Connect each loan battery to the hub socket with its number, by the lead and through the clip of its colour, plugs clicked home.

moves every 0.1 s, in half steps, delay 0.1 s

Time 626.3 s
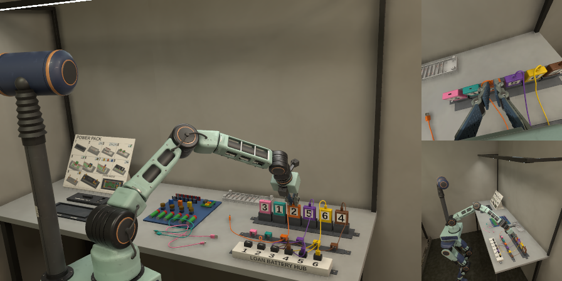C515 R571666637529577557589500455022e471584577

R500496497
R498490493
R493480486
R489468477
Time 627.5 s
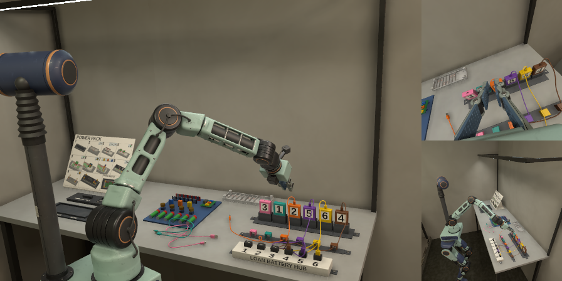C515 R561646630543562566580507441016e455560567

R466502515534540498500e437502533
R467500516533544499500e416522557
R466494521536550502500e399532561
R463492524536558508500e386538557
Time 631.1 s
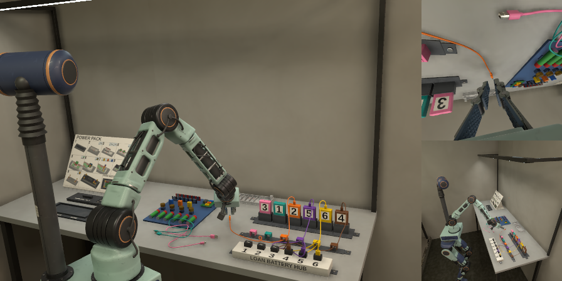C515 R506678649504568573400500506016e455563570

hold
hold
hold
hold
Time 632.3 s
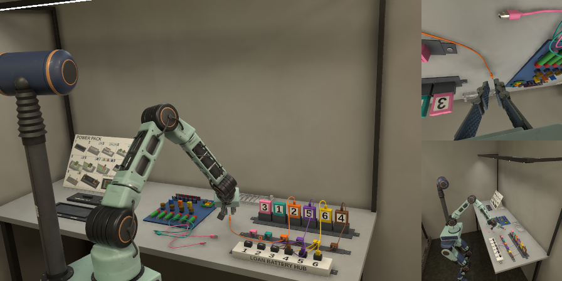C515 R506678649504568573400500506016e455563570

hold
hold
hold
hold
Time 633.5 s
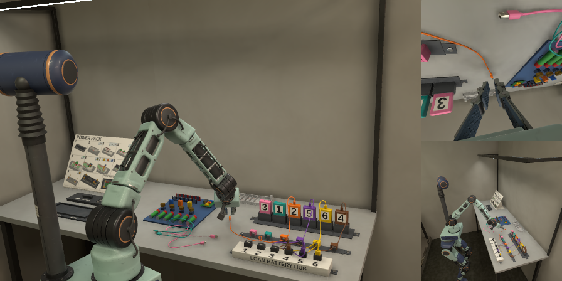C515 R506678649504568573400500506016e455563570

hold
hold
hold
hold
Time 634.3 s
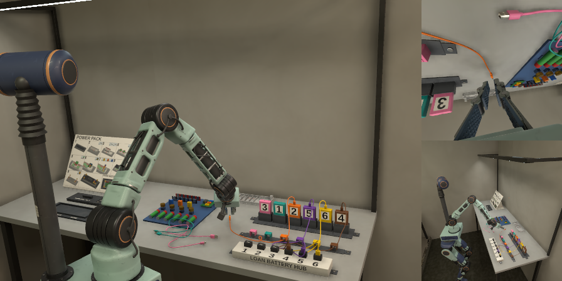C515 R506678649504568573400500506016e455563570

hold
hold
hold
hold
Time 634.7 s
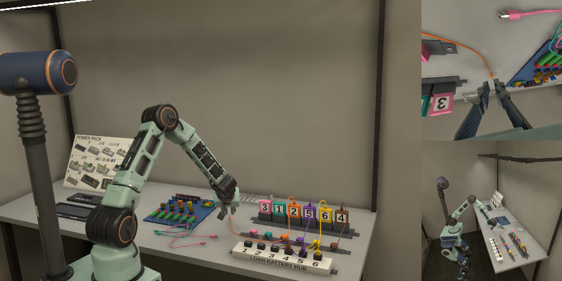C515 R506678649504568573400500506016e455563570

hold
hold
hold
hold
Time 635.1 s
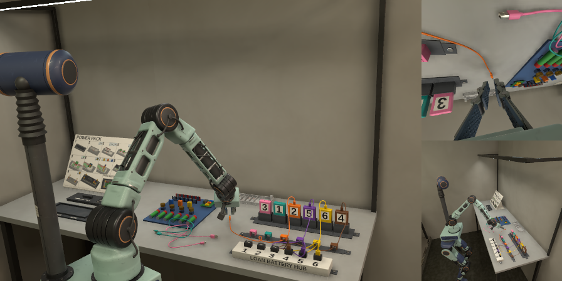C515 R506678649504568573400500506016e455563570

hold
hold
hold
hold
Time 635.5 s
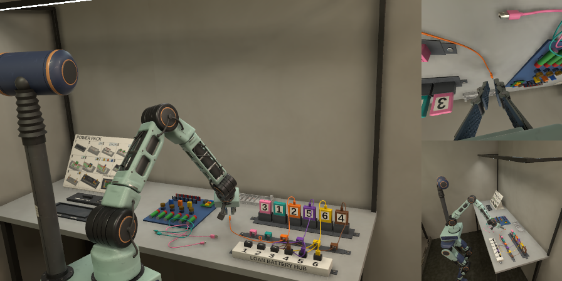C515 R506678649504568573400500506016e455563570

hold
hold
hold
hold
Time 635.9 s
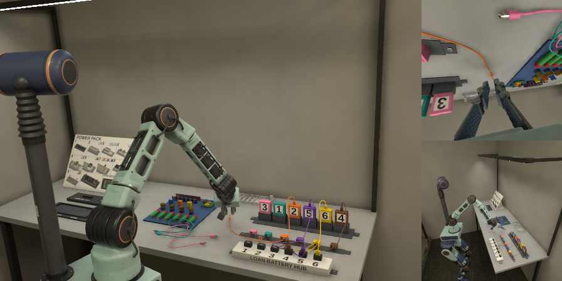C515 R506678649504568573400500506016e455563570

hold
hold
hold
hold
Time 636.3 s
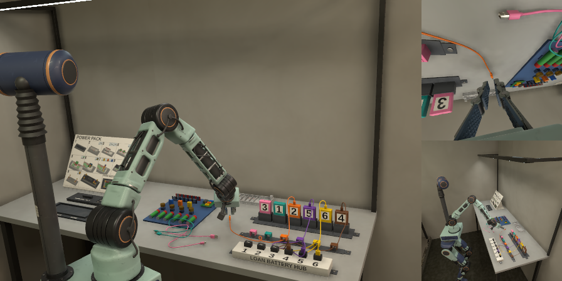C515 R506678649504568573400500506016e455563570

hold
hold
hold
hold
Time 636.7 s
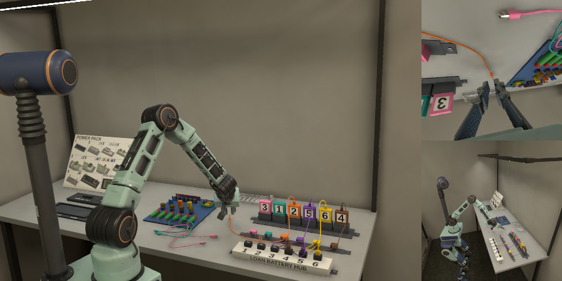C515 R506678649504568573400500506016e455563570

hold
hold
hold
hold
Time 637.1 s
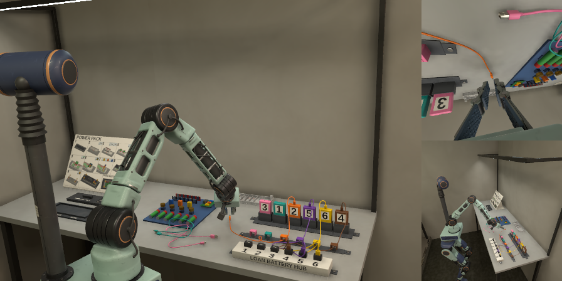C515 R506678649504568573400500506016e455563570

hold
hold
hold
hold
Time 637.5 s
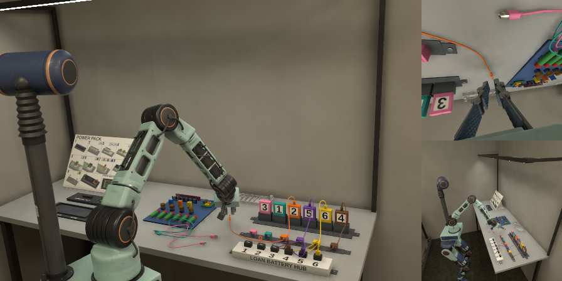C515 R506678649504568573400500506016e455563570

hold
hold
hold
hold
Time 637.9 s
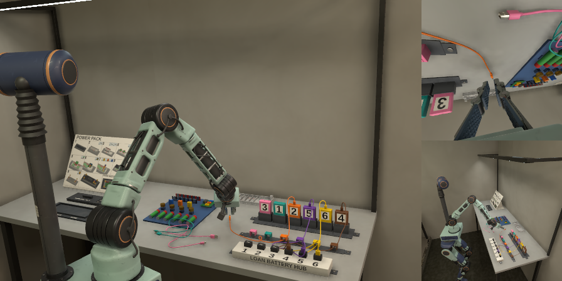C515 R506678649504568573400500506016e455563570

hold
hold
hold
hold
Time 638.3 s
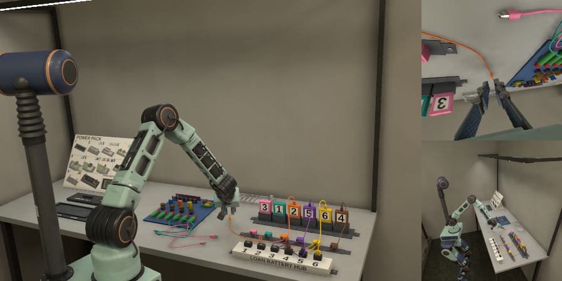C515 R506678649504568573400500506016e455563570

hold
hold
hold
hold
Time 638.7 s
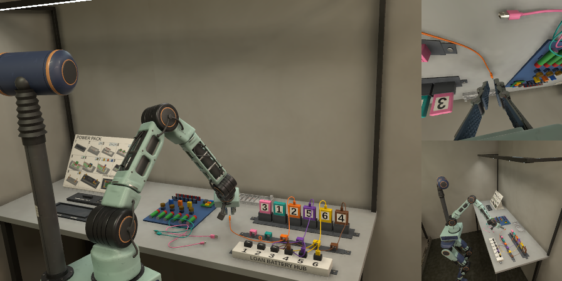C515 R506678649504568573400500506016e455563570

hold
hold
hold
hold
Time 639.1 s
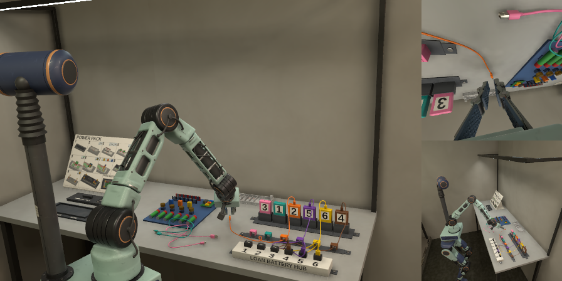C515 R506678649504568573400500506016e455563570

hold
hold
hold
hold
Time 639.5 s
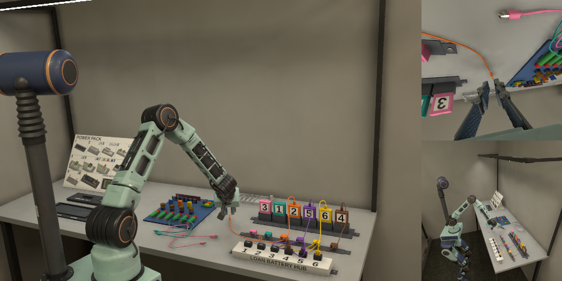C515 R506678649504568573400500506016e455563570

hold
hold
hold
hold
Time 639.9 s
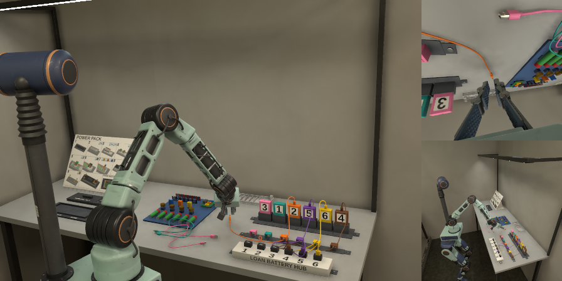C515 R506678649504568573400500506016e455563570

hold
hold
hold
hold
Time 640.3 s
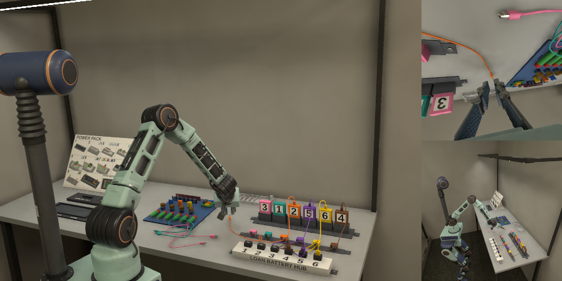C515 R506678649504568573400500506016e455563570

hold
hold
hold
hold
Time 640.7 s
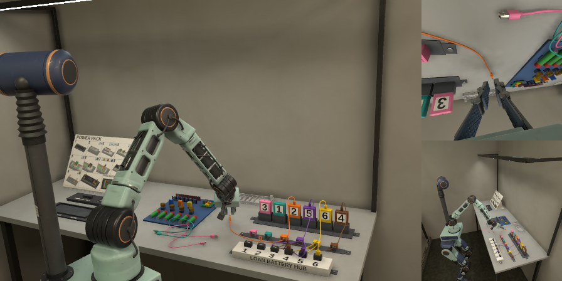C515 R506678649504568573400500506016e455563570

hold
hold
hold
hold
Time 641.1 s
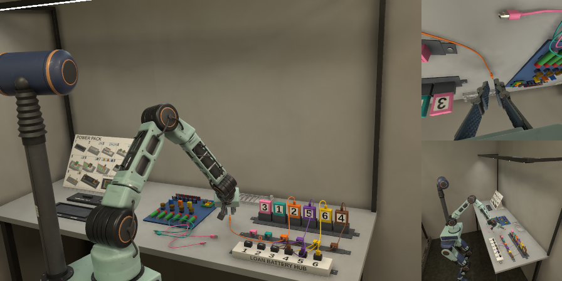C515 R506678649504568573400500506016e455563570

hold
hold
hold
hold
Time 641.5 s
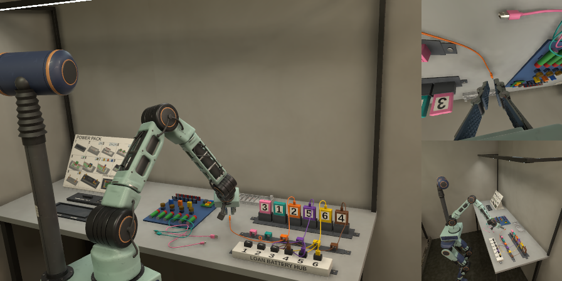C515 R506678649504568573400500506016e455563570

hold
hold
hold
hold
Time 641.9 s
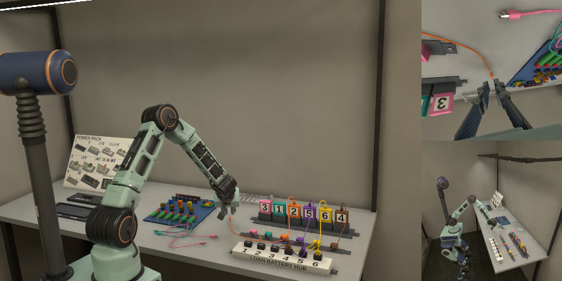C515 R506678649504568573400500506016e455563570

hold
hold
hold
hold
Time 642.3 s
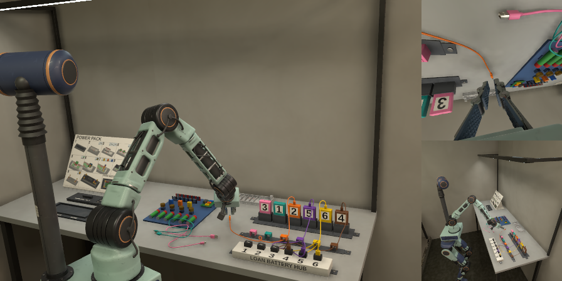C515 R506678649504568573400500506016e455563570

hold
hold
hold
hold
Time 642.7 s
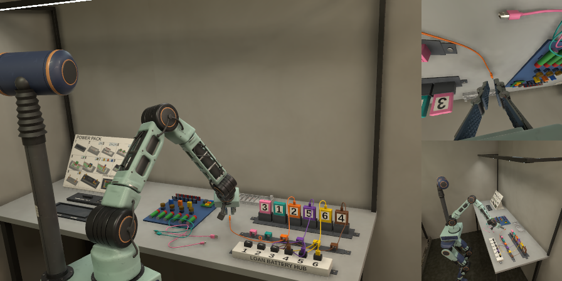C515 R506678649504568573400500506016e455563570

hold
hold
hold
hold
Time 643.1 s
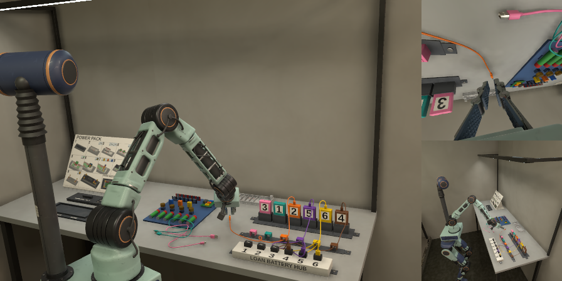C515 R506678649504568573400500506016e455563570

hold
hold
hold
hold
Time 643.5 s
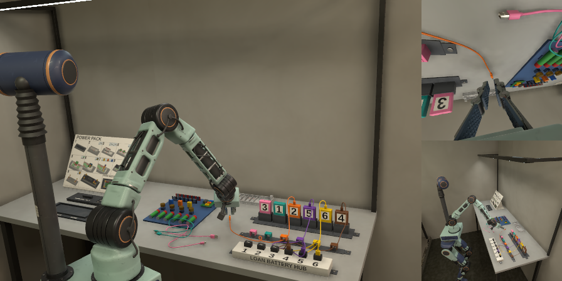C515 R506678649504568573400500506016e455563570

hold
hold
hold
hold
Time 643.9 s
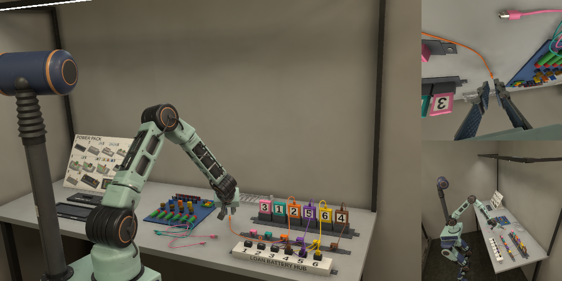C515 R506678649504568573400500506016e455563570

hold
hold
hold
hold
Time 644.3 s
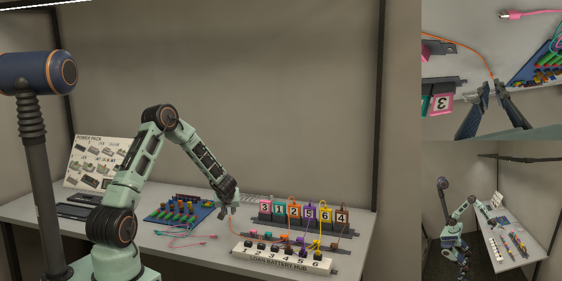C515 R506678649504568573400500506016e455563570

hold
hold
hold
hold
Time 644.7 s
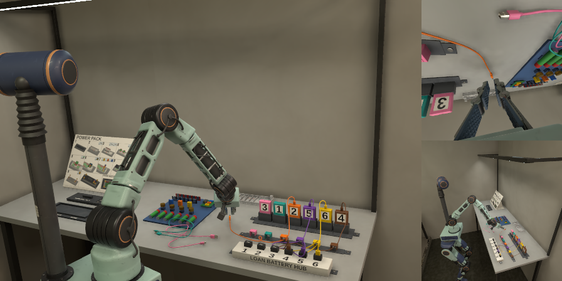C515 R506678649504568573400500506016e455563570

hold
hold
hold
hold
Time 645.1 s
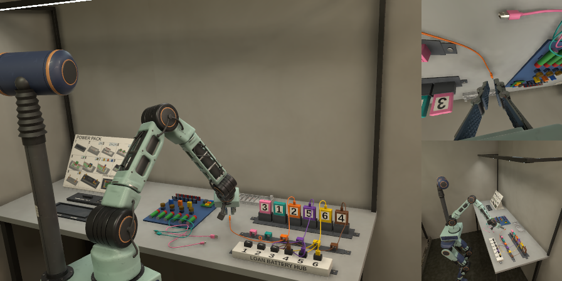C515 R506678649504568573400500506016e455563570

hold
hold
hold
hold
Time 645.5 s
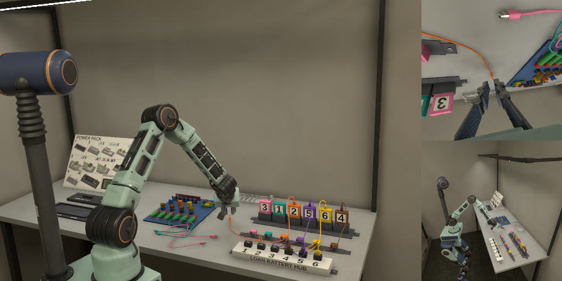C515 R506678649504568573400500506016e455563570

hold
hold
hold
hold
